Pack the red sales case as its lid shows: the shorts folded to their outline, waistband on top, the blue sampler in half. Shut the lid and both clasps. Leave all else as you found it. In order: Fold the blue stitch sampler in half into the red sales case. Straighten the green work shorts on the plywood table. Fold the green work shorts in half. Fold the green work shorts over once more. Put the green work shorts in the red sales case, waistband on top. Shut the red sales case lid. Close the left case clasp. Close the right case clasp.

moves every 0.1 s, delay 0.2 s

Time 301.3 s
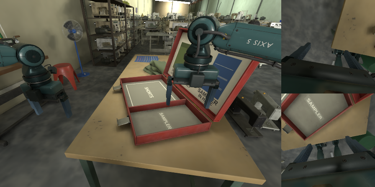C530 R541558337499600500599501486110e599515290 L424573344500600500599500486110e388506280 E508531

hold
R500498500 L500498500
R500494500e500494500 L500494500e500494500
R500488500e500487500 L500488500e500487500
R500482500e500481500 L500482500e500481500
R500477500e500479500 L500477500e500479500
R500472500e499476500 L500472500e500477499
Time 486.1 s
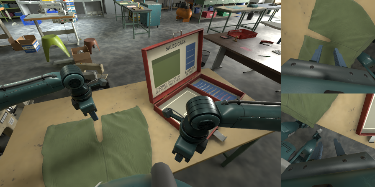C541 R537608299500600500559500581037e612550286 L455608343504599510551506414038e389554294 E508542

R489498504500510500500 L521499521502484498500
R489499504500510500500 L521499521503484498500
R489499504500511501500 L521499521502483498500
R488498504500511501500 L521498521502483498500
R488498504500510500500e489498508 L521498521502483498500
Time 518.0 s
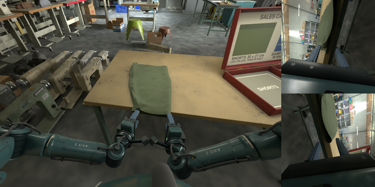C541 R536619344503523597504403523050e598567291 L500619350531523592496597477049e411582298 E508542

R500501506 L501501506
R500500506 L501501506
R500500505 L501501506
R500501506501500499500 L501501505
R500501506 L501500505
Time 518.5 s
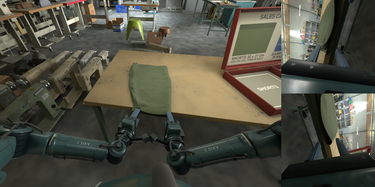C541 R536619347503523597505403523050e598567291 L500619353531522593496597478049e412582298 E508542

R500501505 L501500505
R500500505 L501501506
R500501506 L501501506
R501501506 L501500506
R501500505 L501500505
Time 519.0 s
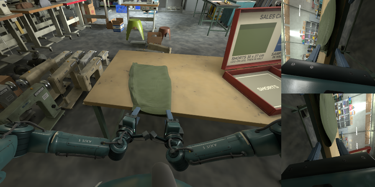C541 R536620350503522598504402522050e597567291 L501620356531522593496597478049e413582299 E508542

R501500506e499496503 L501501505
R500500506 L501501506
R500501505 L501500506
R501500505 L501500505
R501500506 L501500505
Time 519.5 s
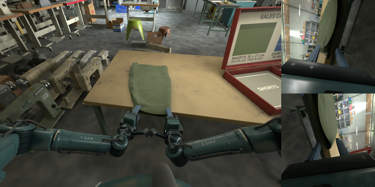C541 R536620353503522598504402522050e596566292 L501620359531522593496597478049e414582300 E508542

R501500506 L501500506
R501500506 L500500506
R501500506 L500501506
R500500504 L501500504
L501500502
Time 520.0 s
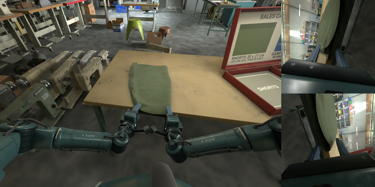C541 R537620356503522598504402522050e596565293 L502620362531522593496597478049e415581301 E508542

R500500500 Le501497502
hold
hold
hold
R500499500 L500499499
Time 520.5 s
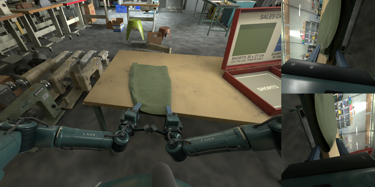C541 R537620357503522598504402522050e596565293 L502620363531522593496597478049e416581302 E508542

R500497500500500500494 L500497499500500500494
R500494500 L500494500
R500491500500500500492 L500492500500500500493
R500491500 L500491500
R500492500499500501497 L500492500500500500497
R500493500 L500493500
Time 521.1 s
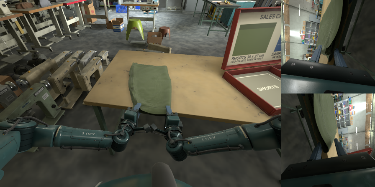C541 R537618357503522598504402522040e597564293 L502618363531522592496597478040e415580302 E508542

R500494500500500500500 L500494500
L500496500500499501500
R501499501
R501499502 L500500502500500500500
R501499504 L500500504
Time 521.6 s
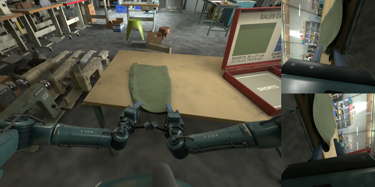C541 R537615357503523597504403522037e598562293 L502615363531522592496597478037e414579302 E508542

R501500505 L501500505
R501500505e498496503 L501500505
R500500504 L501500504
R500500503 L500500503
hold
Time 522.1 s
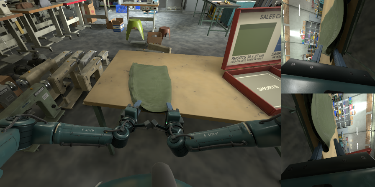C541 R537614359503522597504403522037e598561293 L502614364530522593496597478037e415579303 E508542

L500500501
hold
hold
R500502499500500500488 L500502500500500500487
R500504499500500500476 L500504499500500500475
R500506499 L501505499
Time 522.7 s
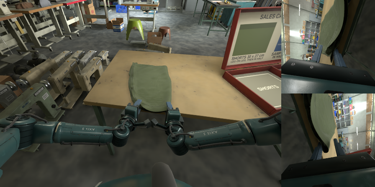C541 R537614359503522597504403522037e598561294 L502614365530522593496597478037e415579303 E508542

R499506499500500500476 L501505499500500500472
R499505499 L500505499
R500504499 L500505499
hold
R500501500
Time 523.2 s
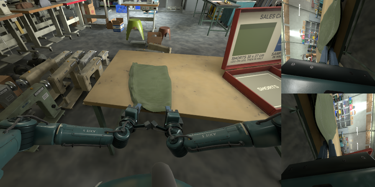C541 R537617359503522597504403522007e597563293 L502617365530522593496597478006e416580302 E508542

hold
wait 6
R500499500 L499499501
R500498500 L499498501
R500496501499500500500 L500495501499500500500
R500494501 L501494501
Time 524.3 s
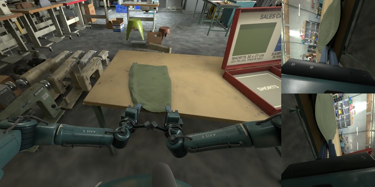C541 R537617359503522597504403522007e597563293 L502617365530522593496597478006e416580302 E508542

R500492501498500500500 L500492501498500500500e498492505
R500490501498500500500 L500490501498501500500
R501487502497500500500 L500487502497500501500
R501485503497500501500 L500485503497500501500
R501483504496500501500 L500483504497500501500
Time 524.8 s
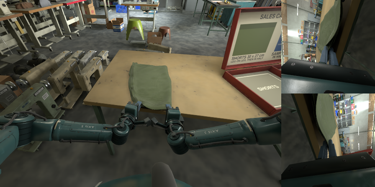C541 R537613359503525597504403525007e598560294 L502613366531526592496597475006e415577304 E508542

R500481504496500501500e504483502 L500482503496500500500
R500478504496500500500e504482502 L500478504496500500500
R501477504496500500500e505482501 L501476505496500501500
R501475505496500501500e505479501 L501475506495500501500
R501472506496501501500 L500473507495500501500
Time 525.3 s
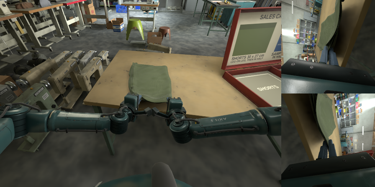C541 R537603361503532595505405532007e601552294 L502603368530532590495595468006e413571307 E508542

R501470507495501501500 L500470507496500501500
R501469508495500501500 L501470508495500501500
R501469509495500501500 L502469509495500501500
R501469510495500501500 L502469510495500501500
R502469511495500501500e502475498 L501469511495500501500e502476508
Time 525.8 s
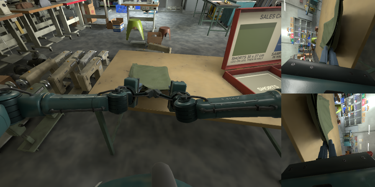C541 R538588365502541591507409540007e604541294 L503588371530541586493591459006e412561311 E508542

R502469511495500501500e501475498 L501469512495500501500e504475508
R502469512495500501500e500478498 L502469512495500501500
R502469512496500501500e499480498 L502470512495500501500
R502469512496500501500 L502470512496500500500
R502469511496500501500 L502469512496500500500
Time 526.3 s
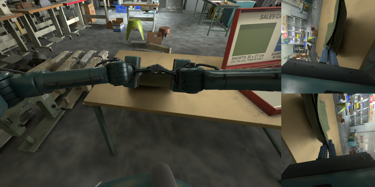C541 R539573370502548587508413548007e605529293 L504573377529549582491587452006e414550315 E508542

R502469511496500500500 L502469511496500501500
R502469511497500500500 L501469511497500501500
R501469510498500501500 L501469510498499500500
R501469509498500501500 L501468510498499500500
R502468508e494483498 L501468509
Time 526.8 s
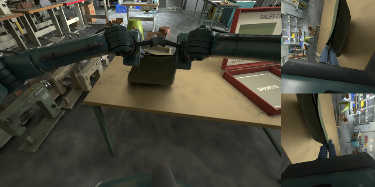C541 R540555377501555583509417555007e604520292 L505555383529555578490583445006e418540318 E508542

R502468507 L501468507
R501467506 L500468506
R501467506 L500467506
R501467505 L500467506e507480500
R500468505 L500467506
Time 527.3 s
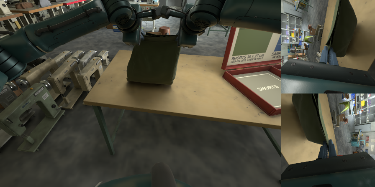C541 R540538381500556583510418556007e601512291 L505538387528556578490582444006e423531319 E508542

R500468504 L500469505
R501470504 L501470504
R501472503 L500472504
R501474503 L500473503
R500476503e491488499 L500476503
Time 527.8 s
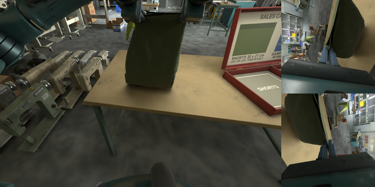C541 R540521383500557582510418556007e597506290 L506521390529557577490582444006e427522319 E508542

R500478502 L500478502
R501480501 L500480501
R501483501 L500482501
R500485501500501500500 L500485501
R500487501 L499488501
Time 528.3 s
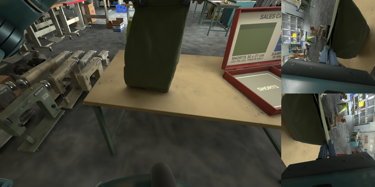C541 R541510385500557582510418556007e593501290 L506510391529557577490582444006e431516319 E508542

R500490500 L499490501
R500492500 L500492501
R501495500 L500494500
R500497500 L500496500
R500498500
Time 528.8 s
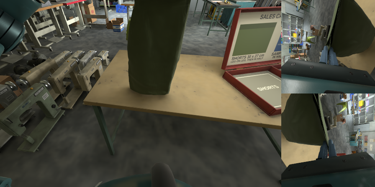C541 R540504385501557582510418556007e591499290 L506504392529557577490582444006e434513318 E508542

hold
hold
hold
hold
hold
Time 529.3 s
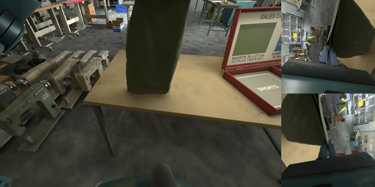C541 R540503385501557582510418556007e590498290 L506503392529556577490582444006e434512318 E508542

hold
hold
R501497500 L500497499
R501491500e500489499 L500491499e500488499
R500482499e500481499 L500482499e500480499
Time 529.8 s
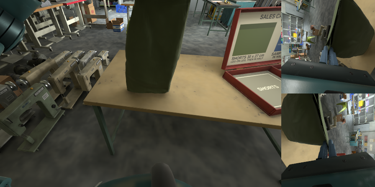C541 R540503385501557582510418556007e590498290 L506503392529556577490582444006e434512318 E508542

R499476499e500477500 L499476499e501476499
R500477499e499478500 L499476500e502477500
R500480500e500480500 L500479501e501479500
R500486500e502484500 L500486500e499484501
hold
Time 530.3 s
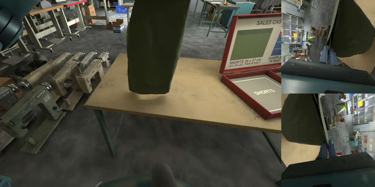C541 R541502385501557582510418556007e590499290 L506502392529557577490582444006e434512318 E508542

R500500500
hold
hold
hold
hold
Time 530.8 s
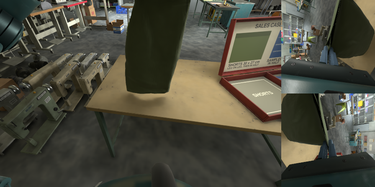C541 R540504385501557582510418556007e590498290 L506504392529556577490582444006e434512318 E508542

hold
hold
hold
hold
hold
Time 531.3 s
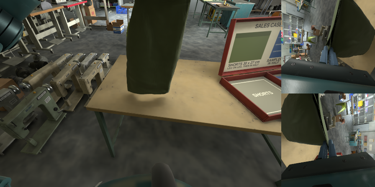C541 R540504385501557582510418556007e590498290 L506503392529556577490582444006e434512318 E508542

hold
hold
hold
hold
hold
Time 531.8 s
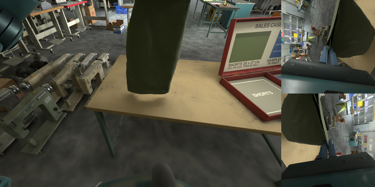C541 R540504385501557582510418556007e590498290 L506503392529556577490582444006e434512318 E508542

hold
hold
hold
hold
hold
hold
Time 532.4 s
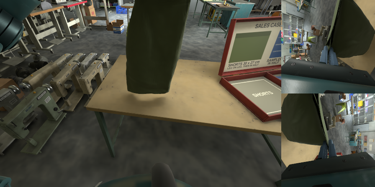C541 R540504385501557582510418556007e590498290 L506503392529556577490582444006e434512318 E508542

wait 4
L500500499
R500499498 L500499498
R500499497500499500500 L499499496
R500498495 L499498495500499501500
R499498494 L499498493
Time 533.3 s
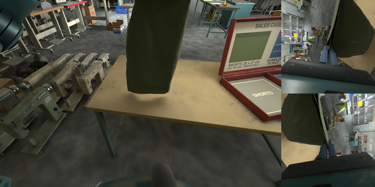C541 R540504385501557582510418556007e591498290 L506503391529556577490582444006e434512318 E508542

R499498493500499500500 L499498492500499500500
R499497491 L498498490500499500500
R499497490500499500500 L498497488
R499497488500498500500 L499496486500498500500
R499497487 L498496485
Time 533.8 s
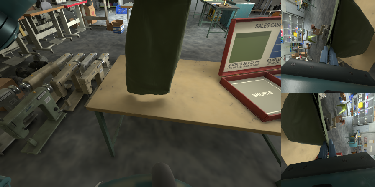C541 R540503381499557582509418556007e593498288 L505503387527557578491582444006e432511317 E508542

R499496486500498500500 L498496484500498500500
R498496485500498500500 L498496482499498500500
R498496483500498500500 L498496480499498500500
R498496482500498500500 L498496479500498501500
R498495482500497500500 L498496480500497501500
